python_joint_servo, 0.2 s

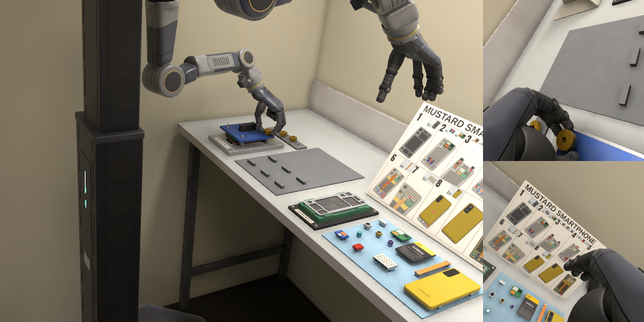R joints -6 102 87 118 -67 -100 -110, 355 -416 381, 0 0 -100, 100 0 0, 96, tips 15 -12 123, 21 106 124, 4 106 125, -13 107 122, -28 104 102. L joints -28 8 42 84 26 -70 -61, 462 171 59, -1 0 -100, -75 67 1, 25, tips 14 -27 124, 24 -66 125, 6 -67 124, -10 -43 56, -22 -42 51. Torso joints 752. Base. Camera -490 -1119 679, 51 75 -42, 85 -51 10
right.servo_j([-0.102, 1.783, 1.523, 2.060, -1.178, -1.752, -1.919])
right.gripper.move(0.096)
right.move_thumb(0.015, -0.012, 0.123)
right.move_index(0.021, 0.106, 0.124)
right.move_middle(0.004, 0.106, 0.125)
right.move_ring(-0.013, 0.107, 0.122)
right.move_little(-0.028, 0.104, 0.102)
left.servo_j([-0.488, 0.132, 0.725, 1.468, 0.459, -1.223, -1.058])
left.gripper.move(0.025)
left.move_thumb(0.014, -0.027, 0.124)
left.move_index(0.024, -0.066, 0.125)
left.move_middle(0.006, -0.067, 0.124)
left.move_ring(-0.010, -0.043, 0.056)
left.move_little(-0.022, -0.042, 0.051)
torso.move(0.752)
base.move(0.000, 0.000, 0.000)

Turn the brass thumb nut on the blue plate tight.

right.servo_j([-0.103, 1.782, 1.523, 2.060, -1.177, -1.751, -1.918])
left.servo_j([-0.603, 0.011, 0.673, 1.558, 0.311, -1.000, -0.542])
left.gripper.move(0.024)
left.move_thumb(0.014, -0.028, 0.124)
left.move_index(0.024, -0.065, 0.125)
left.move_ring(-0.011, -0.043, 0.055)
